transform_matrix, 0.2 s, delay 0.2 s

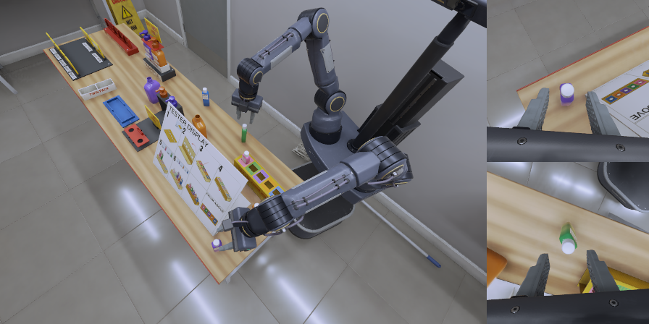R 480 -234 152, 1 0 -100, -69 73 -1, 46. L 746 179 143, 57 -15 -80, -25 -97 0, 46. Base. Camera 782 328 841, -25 -46 -85, -91 41 5
right matrix: -0.726 -0.687 0.013 0.480 -0.688 0.726 -0.003 -0.234 -0.007 -0.011 -1.000 0.152; gripper: 0.046
left matrix: 0.779 -0.252 0.575 0.746 -0.204 -0.968 -0.148 0.179 0.593 -0.002 -0.805 0.143; gripper: 0.046
base: 0.000 0.000 0.000

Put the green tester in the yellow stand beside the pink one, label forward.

right matrix: -0.703 -0.711 0.003 0.480 -0.711 0.703 -0.001 -0.234 -0.002 -0.003 -1.000 0.147
left matrix: 0.777 -0.253 0.576 0.745 -0.206 -0.967 -0.147 0.180 0.594 -0.004 -0.804 0.143
